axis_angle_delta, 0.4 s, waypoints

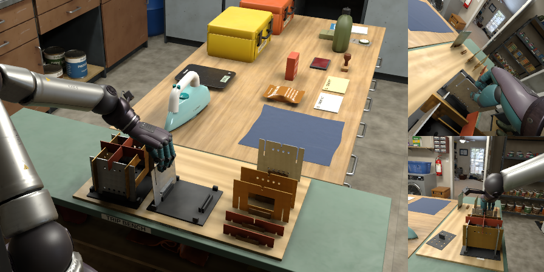R 523 31 118, 3 -20 -98, 33 -92 20, 0, tips 15 39 124, 21 53 125, 4 50 125, -12 47 121, -28 49 109. Base. Camera -379 -576 886, 75 40 -53, 49 -87 2

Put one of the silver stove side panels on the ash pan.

position: 0.1 -0.1 1.7; rotation: 0.10 -0.63 0.77 0.4; gripper: 1.3; thumb: 0.0 -1.1 0.0; index: 0.0 1.2 0.0; middle: 0.0 1.3 0.0; ring: -0.1 1.4 0.0; little: 0.0 1.4 0.0
base: 0.0 0.0 0.0
